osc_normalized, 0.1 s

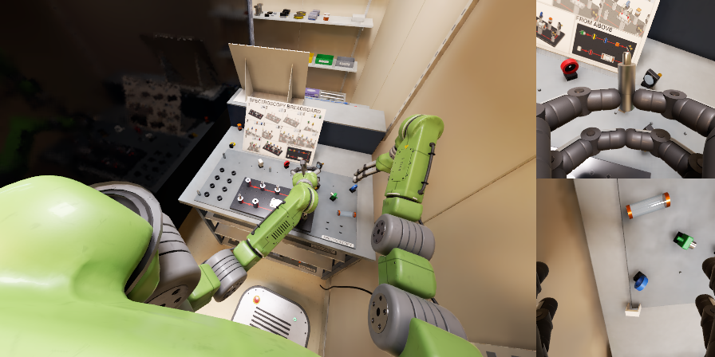R 641 -199 201, 1 0 -100, 0 100 0, 126, tips 18 -74 147, 18 74 147, -18 74 147, -18 -74 147. L 627 69 157, 86 11 -49, 25 -94 23, 7, tips 18 12 130, 18 -11 130, -18 -6 129, -18 6 129. Base. Camera 103 29 763, 56 24 -79, 39 -92 0

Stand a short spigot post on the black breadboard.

[0.000, 0.000, 0.000, 0.000, 0.000, 0.000, -1.00, 0.000, 0.000, 0.000, 0.000, 0.000, 0.000, 0.000, 0.000, 0.000, 0.000, 0.000, 0.000, 0.010, -0.099, -0.002, 0.249, -0.076, -0.094, 1.00, 0.000, 0.000, 0.000, 0.000, 0.000, 0.000, 0.000, 0.000, 0.000, 0.000, 0.000, 0.000, 0.000, 0.000, 0.000]
